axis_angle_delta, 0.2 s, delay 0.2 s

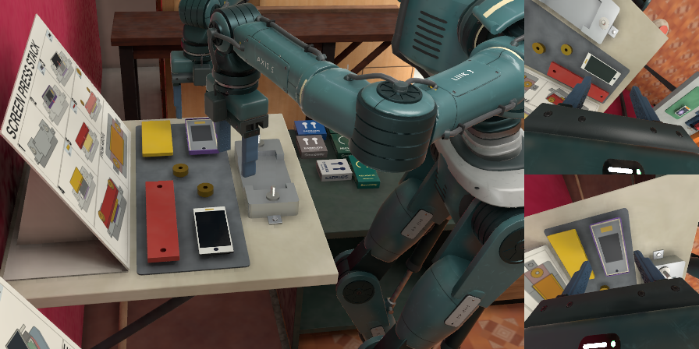R 484 -158 73, 0 0 -100, -100 -3 0, 76. L 443 158 170, -1 0 -100, -39 92 1, 70. Base. Camera 529 1063 759, -12 -82 -57, -99 12 3

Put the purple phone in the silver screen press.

right position: 0.0 0.0 0.0; rotation: 0.33 -0.07 0.94 0.1
left position: 1.8 -0.5 -4.8; rotation: 0.00 0.00 -1.00 41.1
base: 0.0 0.0 0.0
